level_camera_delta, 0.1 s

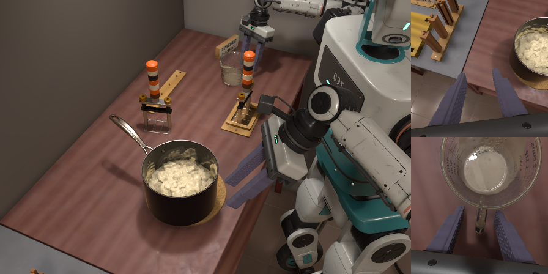R 169 903 1332, -13 99 -11, -65 0 76, 52. L 58 638 510, -56 83 -1, -2 0 100, 44. Base. Camera 941, 0 69 72, 100 0 0

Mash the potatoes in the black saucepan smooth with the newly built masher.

R500500500 L500500500 B500500500
